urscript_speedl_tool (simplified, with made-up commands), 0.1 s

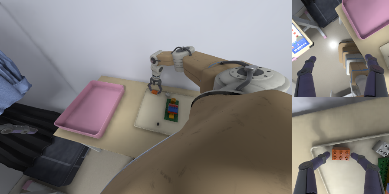R 76 620 564, 0 100 0, 90 0 -44, 54, tips 0 -35 146, 0 36 147. L -407 300 54, 0 100 0, 71 0 71, 126, tips 0 75 146, 0 -74 147. Base. Head -45 51. Camera 1390, 0 78 63, 100 0 0

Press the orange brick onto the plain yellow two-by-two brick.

right: speedl(in_tool([0.001, -0.001, 0.005, 0.00, 0.00, 0.00]), a=5)
right: rq_move(161)
right: set_thumb([0.000, 0.034, 0.001])
right: set_index([0.000, -0.030, 0.001])
left: speedl(in_tool([0.000, 0.000, 0.000, 0.00, 0.00, 0.00]), a=5)
left: rq_move(0)
left: set_thumb([0.000, 0.000, 0.000])
left: set_index([0.000, 0.000, 0.000])
set_base([0.000, 0.000, 0.00])
set_head([0.00, 0.00])
